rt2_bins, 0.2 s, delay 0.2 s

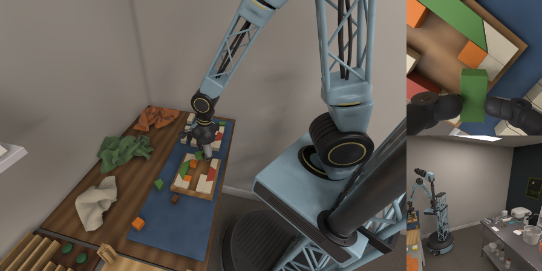R 441 216 88, 4 -3 -100, 93 -36 5, 21, tips 0 -24 158, 30 110 168, 0 20 160, -30 106 171. Camera 16 606 687, 56 -51 -65, -66 -75 3

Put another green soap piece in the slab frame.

0 125 147 125 129 127 189 243 128 128 128 128 128 128 128 128 128 128 128 128
